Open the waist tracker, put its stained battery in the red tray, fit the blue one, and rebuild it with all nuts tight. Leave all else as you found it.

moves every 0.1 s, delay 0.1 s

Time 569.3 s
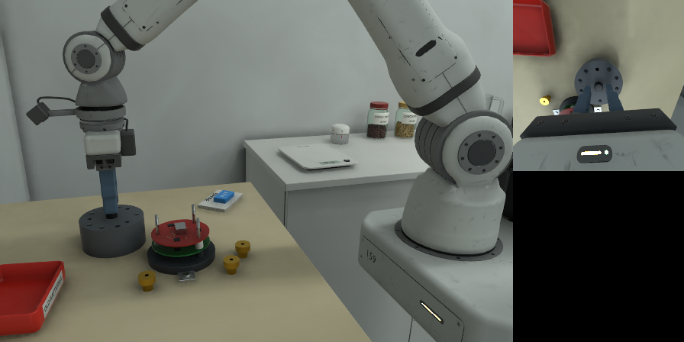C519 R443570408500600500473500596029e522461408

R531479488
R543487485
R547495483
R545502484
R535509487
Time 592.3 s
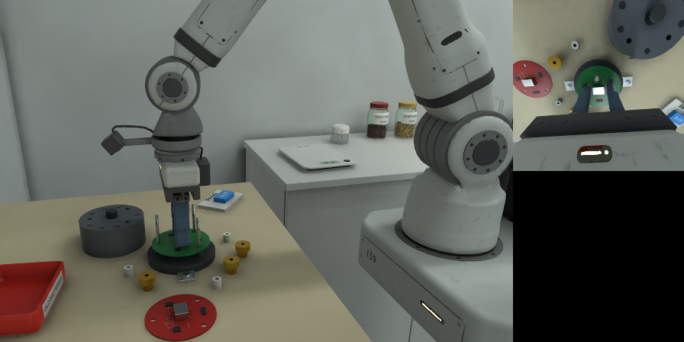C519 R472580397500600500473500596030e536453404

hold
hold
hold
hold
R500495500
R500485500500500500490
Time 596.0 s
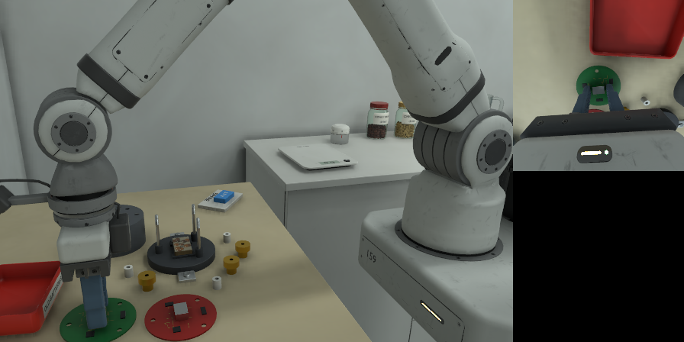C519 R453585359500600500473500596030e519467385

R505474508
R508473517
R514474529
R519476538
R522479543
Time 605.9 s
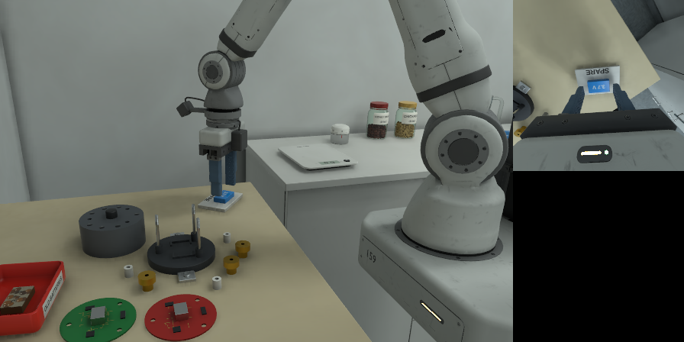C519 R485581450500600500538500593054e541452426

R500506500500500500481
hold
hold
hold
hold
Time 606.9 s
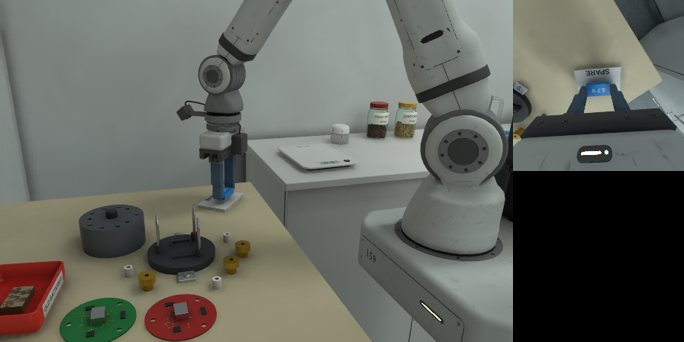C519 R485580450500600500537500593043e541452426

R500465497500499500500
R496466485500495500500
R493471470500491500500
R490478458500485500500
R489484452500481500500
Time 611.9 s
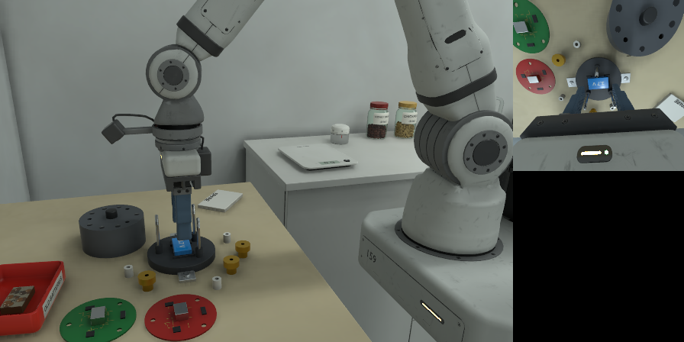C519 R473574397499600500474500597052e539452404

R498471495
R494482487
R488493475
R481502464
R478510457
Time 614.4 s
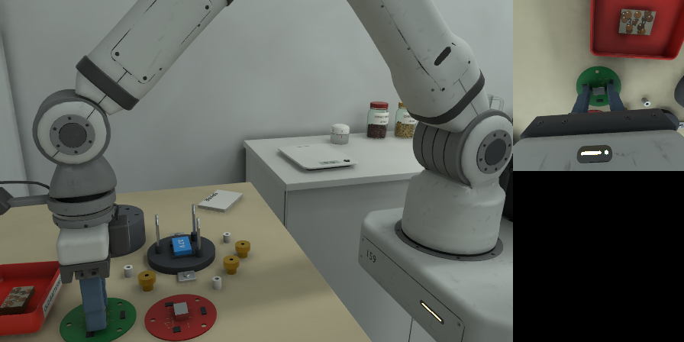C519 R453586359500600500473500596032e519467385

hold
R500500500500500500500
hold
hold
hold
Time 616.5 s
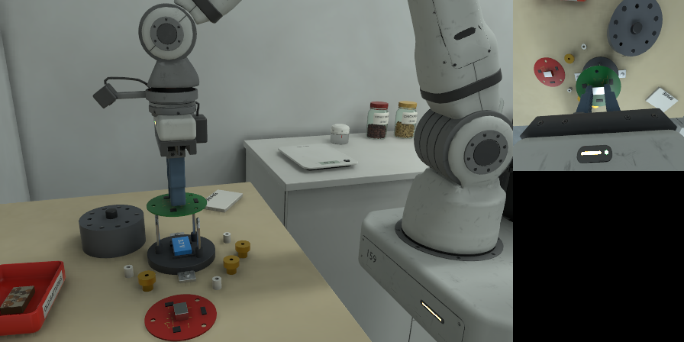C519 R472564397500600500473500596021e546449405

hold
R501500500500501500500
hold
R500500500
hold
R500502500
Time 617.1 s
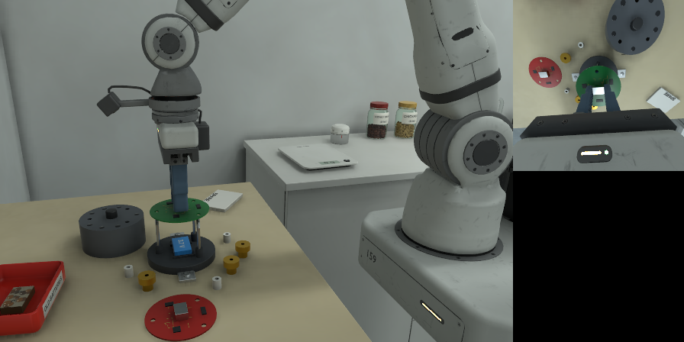C519 R472566397500600500474500597021e545449405

R500504500
R500505500
R500505500
R500505500
R500505500
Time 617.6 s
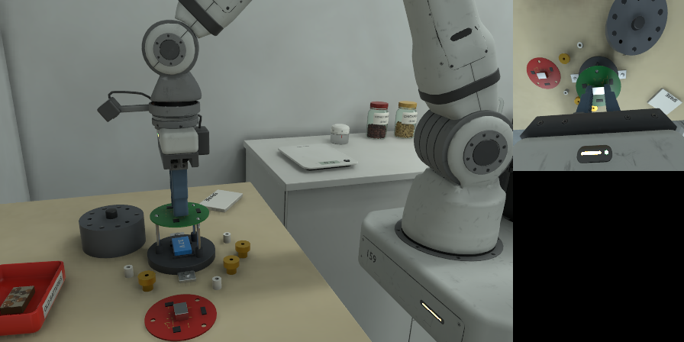C519 R472568397500600500474500597021e543450405

R500505500
R500505500
R500505500
R500505500
R500505500
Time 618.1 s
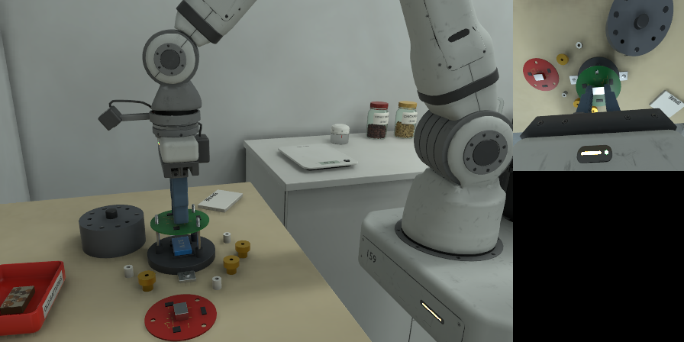C519 R472571397500600500474500597021e541451405

R500505500
R500505500
R500505500
R500505500
R500505500
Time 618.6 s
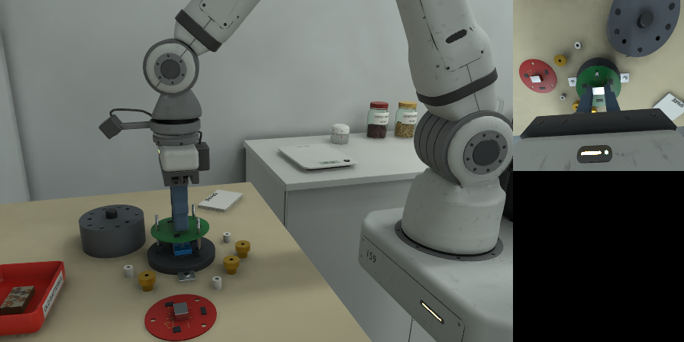C519 R472574397500600500474500597021e539452404

R500505500
R500505500
R500505500
R501505500
R501505500
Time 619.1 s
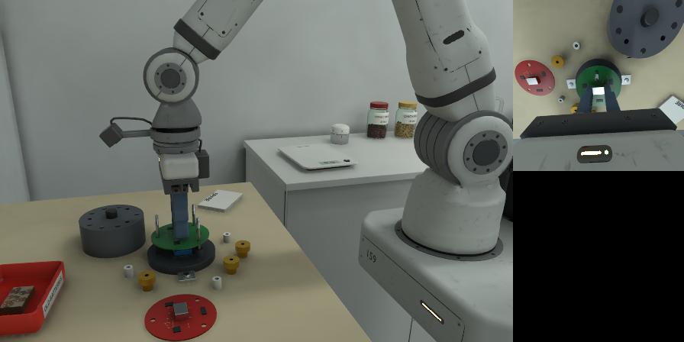C519 R472577397500600500474500597021e537452404

R500505500
R499505500
R500505500
R500504501
R500500500
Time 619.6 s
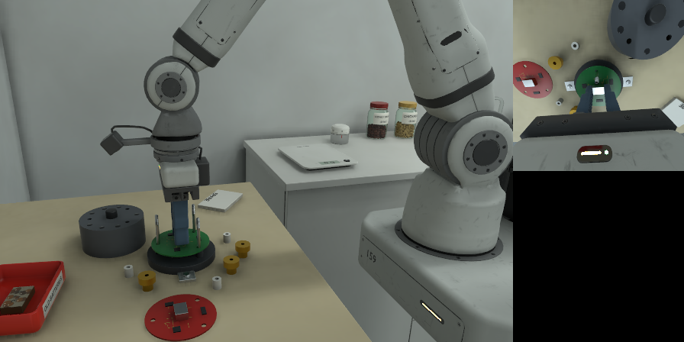C519 R472580397500600500474500597021e536453404

hold
hold
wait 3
R501500501500500500510
R501500501500500500509
R500500500
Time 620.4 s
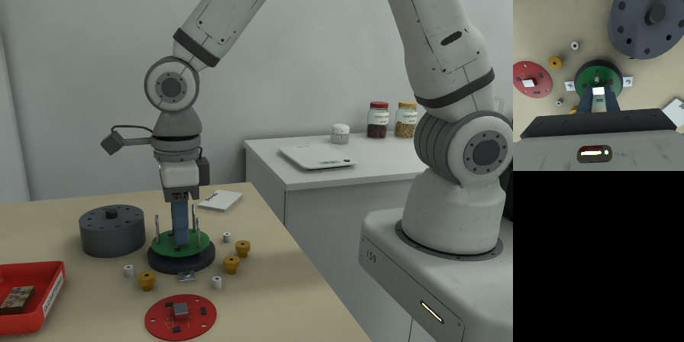C519 R472580397500600500474500597021e536453404

hold
R500496500
R500483500
R500470500
R498459498
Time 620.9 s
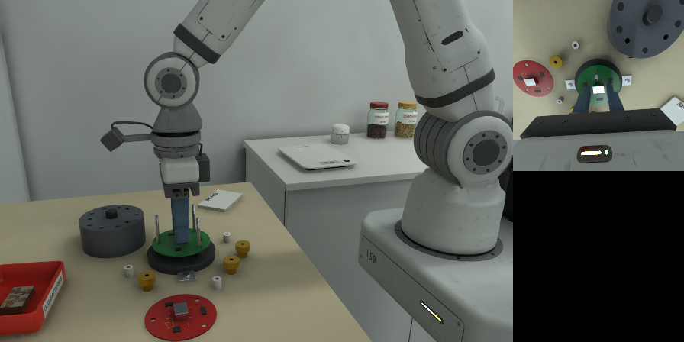C519 R472577397500600500474500597030e538452404

R491457493500500500491
R477469481
R466488472
R464511471
R471528477
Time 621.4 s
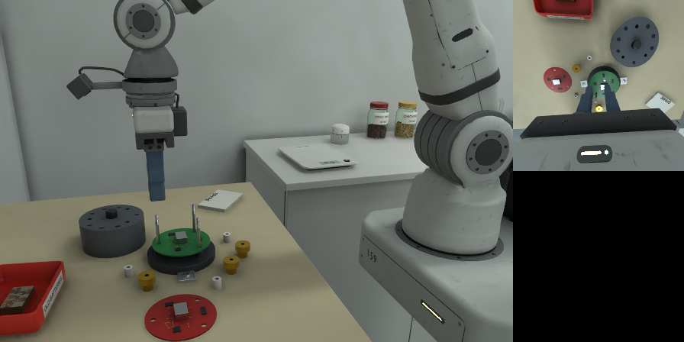C519 R463560390500600500474500597021e541451402

R485539488
R495541496
R500533500
R501522501
R501510500
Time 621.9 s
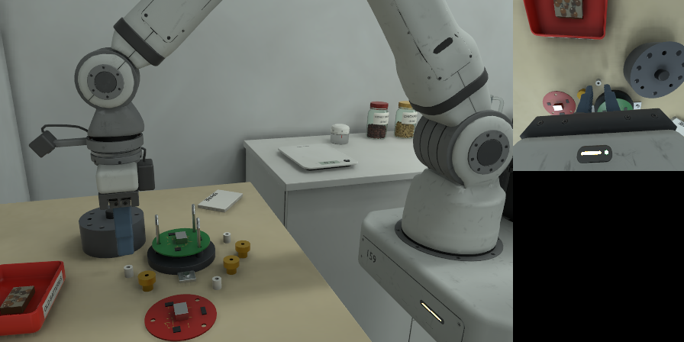C519 R455578384500600500474500597021e526460398

R500502500
hold
hold
R500505500
R500511500
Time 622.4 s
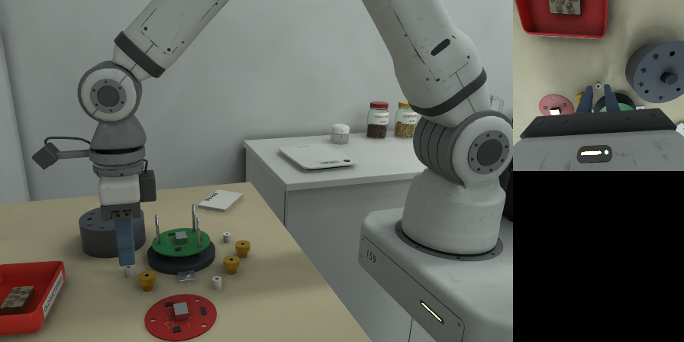C519 R455581384500600500474500597021e524460398

R500513500
R500510500
R501507500
R501504500
R500502500
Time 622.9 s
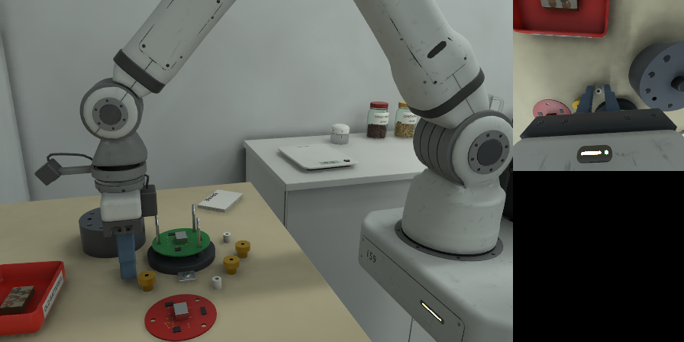C519 R455586384500600500474500597021e521463397

hold
R500500500500500500486
hold
hold
hold
hold
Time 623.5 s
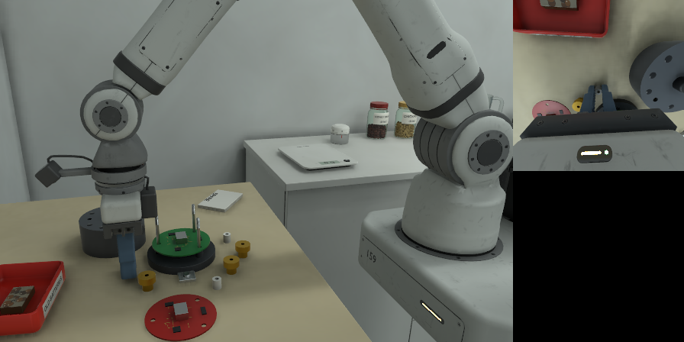C519 R455586384500600500474500597012e521463397

hold
R500498500
R500488500
R500475501
R502463502
R503458504
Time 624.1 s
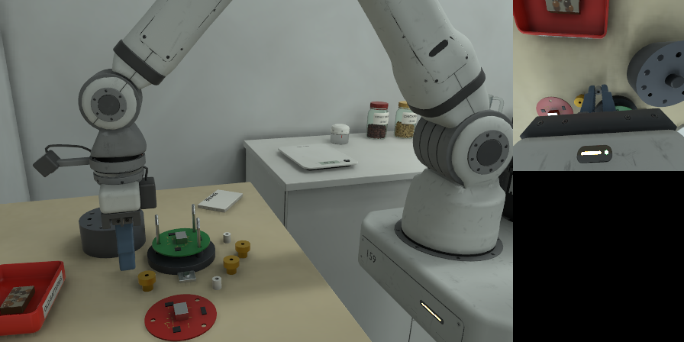C519 R455581384500600500474500597011e524461398

R506462508
R510470513
R515484519
R517495522
R514505518
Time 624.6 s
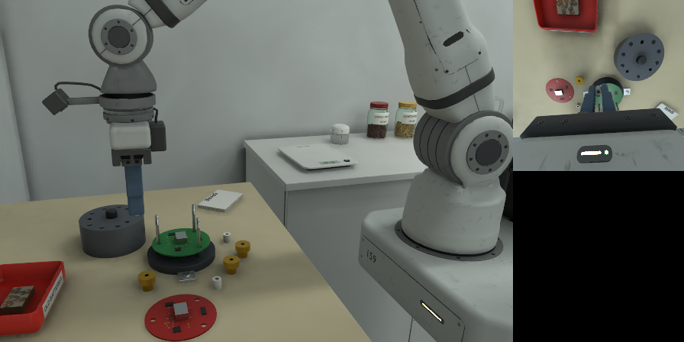C519 R460564390499600500474500597011e536453402

R509509511
R504507505
hold
hold
hold
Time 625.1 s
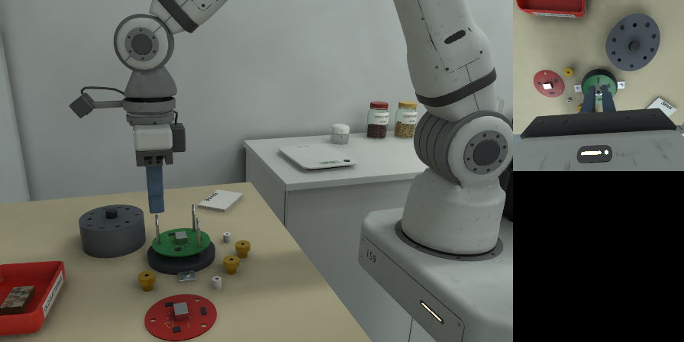C519 R464566395500600500474500597011e538452404

R500502500
R500504500
R500505499
R500505499
R500505500
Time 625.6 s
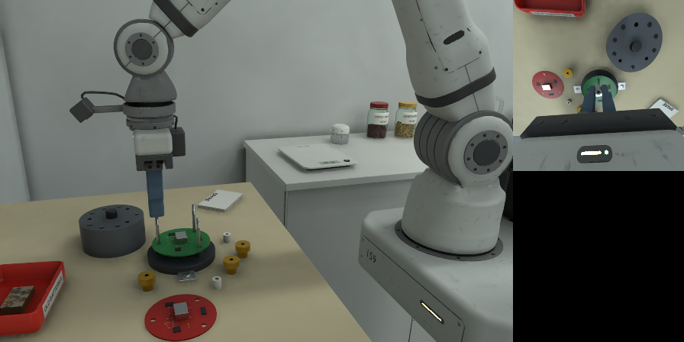C519 R464568395500600500474500597011e537452404

R500505500
R500505500
R500505500
R500505500
R500505500
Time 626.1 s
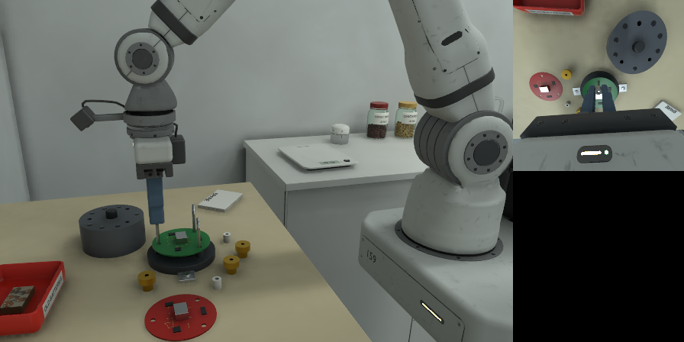C519 R464571395500600500474500597011e536453403

R500505500
R500505500
R500505500
R500505500
R500505500
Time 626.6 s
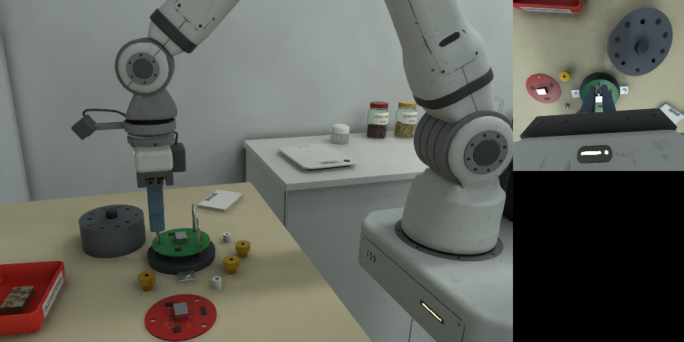C519 R464574395500600500474500597011e534454403

R500505500
R500505500
R500505500
R500505500
R500505500
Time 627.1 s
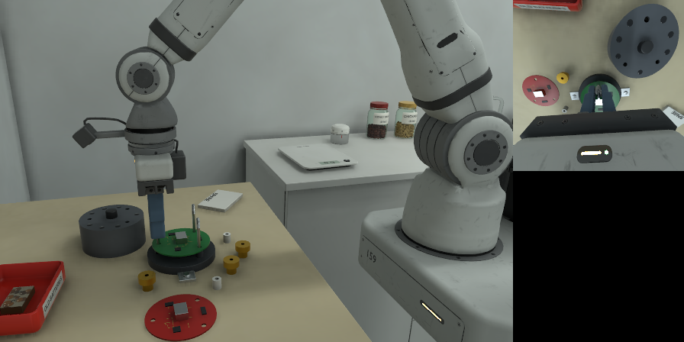C519 R464577395500600500474500597011e532455403

R501504500
R501504500
R500505500
R500506500
R500504500
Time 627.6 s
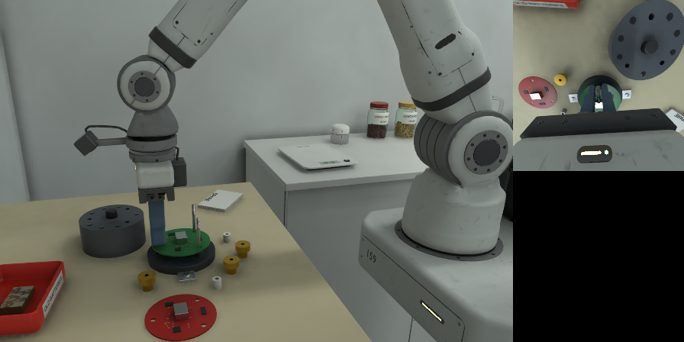C519 R464579395500600500474500597011e531456403

R500500500
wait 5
R500500500500500500510
hold
hold
hold
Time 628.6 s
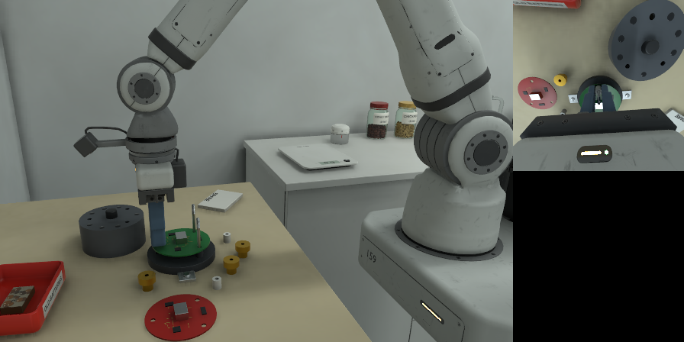C519 R464580395500600500474500597016e530456403

R500499500
R501489500
R501476500
R501463501
R501455501
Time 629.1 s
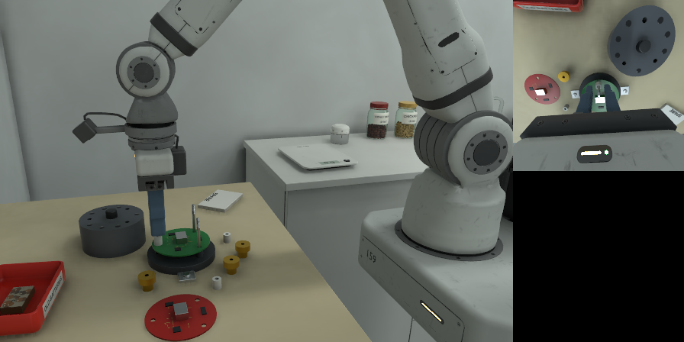C519 R464573395500600500474500597021e534454403

R512459507
R527469516
R538484523
R543498525
R539518523
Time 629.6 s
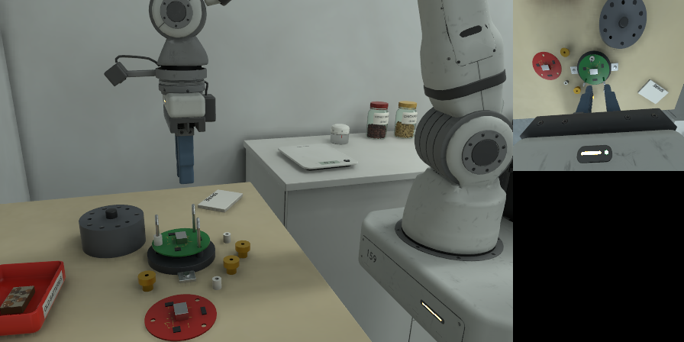C519 R477557402499600500474500597021e552447407

R531534519
R520541512
R511541506
R505534502
R501524501
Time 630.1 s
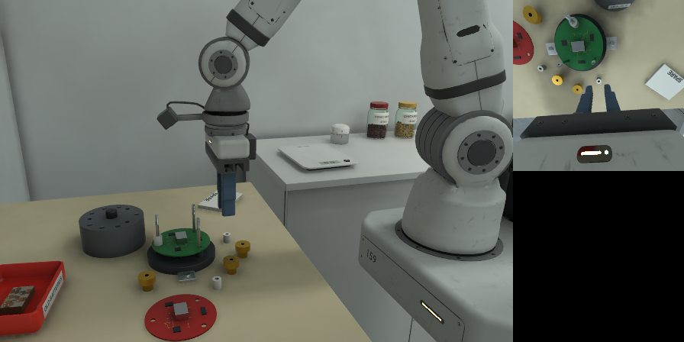C519 R489575409500600500474500597021e553447409

R500513501
hold
hold
hold
R500506499
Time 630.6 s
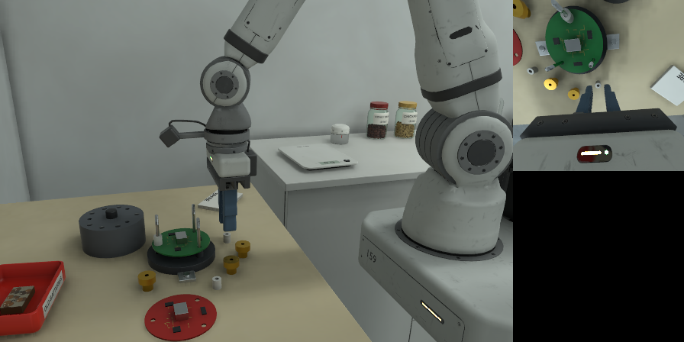C519 R489580410500600500474500597021e547448409

R500511499
R499512499
R499510500
R500507500
R500504500
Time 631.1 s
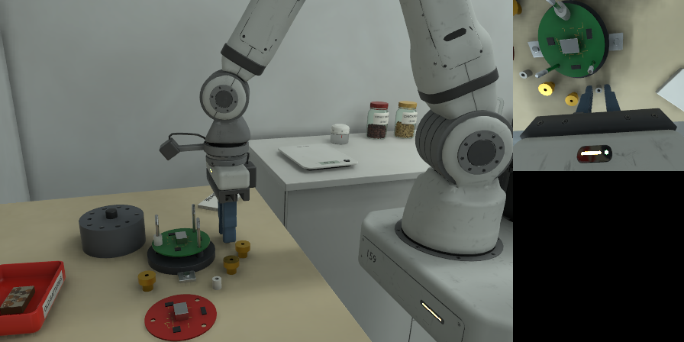C519 R489585409500600500474500597021e543450409

R500502500
hold
hold
R500500500500500500485
hold
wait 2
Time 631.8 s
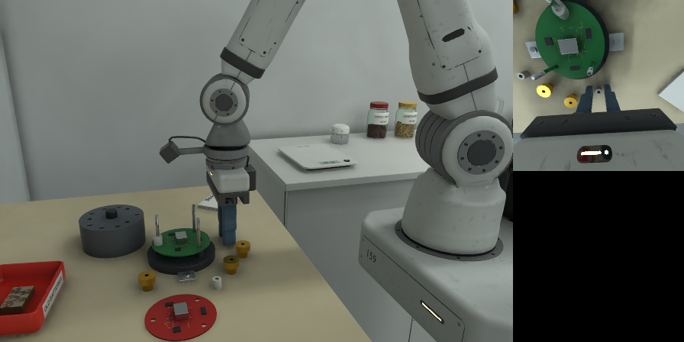C519 R489586409500600500474500597020e541451409

hold
hold
R500497500
R501488500
R500476500
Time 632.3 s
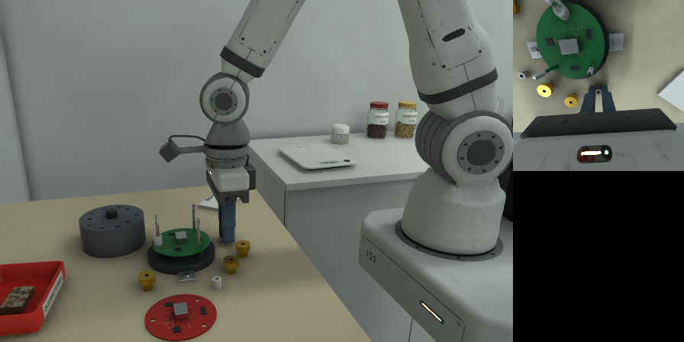C519 R489585409500600500474500597011e542450409

R499464500
R497458499
R491462497
R485471495
R478484492
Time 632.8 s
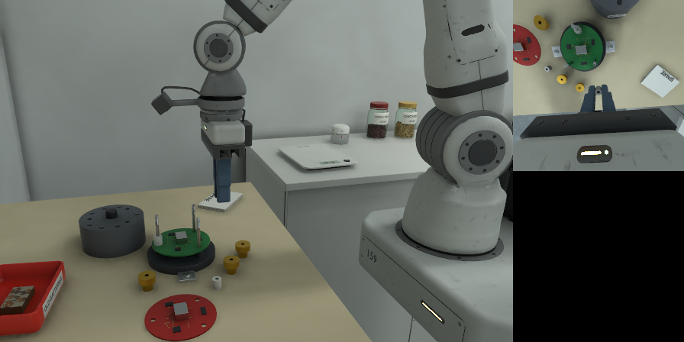C519 R486566409500600500474500597011e555446409

R475495490
R479505492
R487510496
R495507498
hold
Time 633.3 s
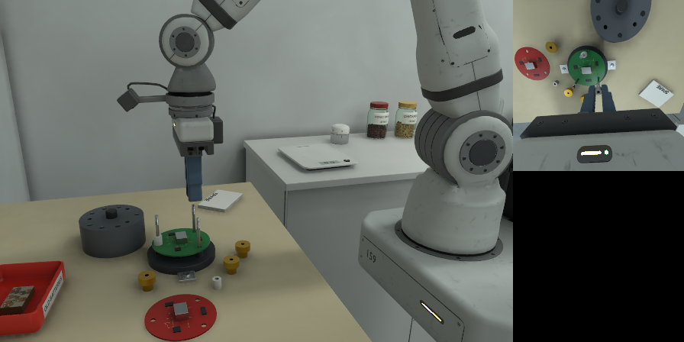C519 R476566405500600500474500597011e548448408

R500500500
hold
hold
R500502500
R500504500
R500505500
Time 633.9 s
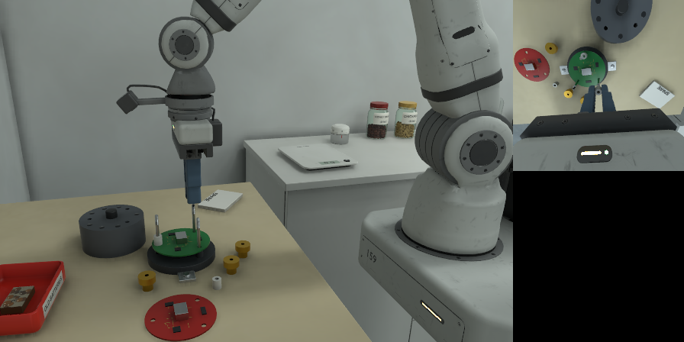C519 R476567405500600500474500597011e548448408

R500505500
R500505500
R500505500
R501505500
R501505500
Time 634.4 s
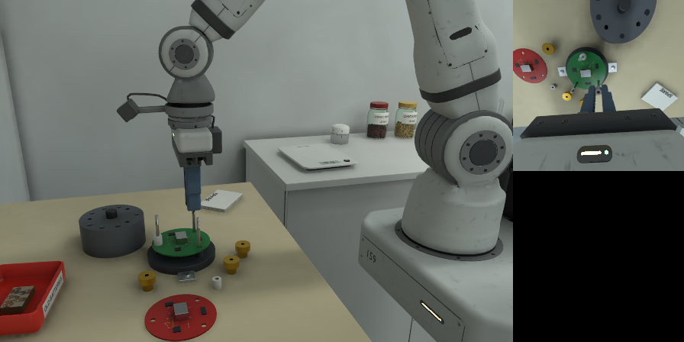C519 R476570405500600500474500597011e546449407

R500505500
R500505500
R500505500
R500500500
hold
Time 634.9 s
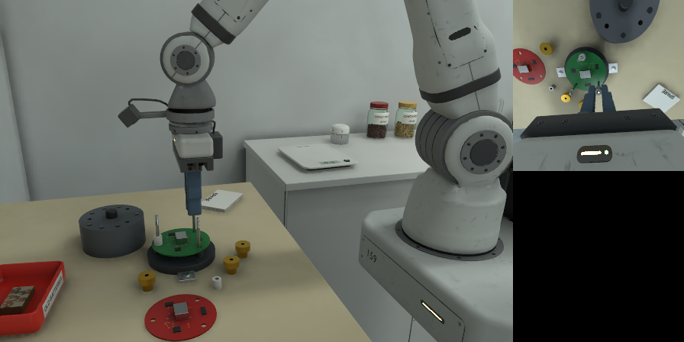C519 R476572405499600500474500597011e544449407

hold
hold
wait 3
R501501501
hold
R500501501
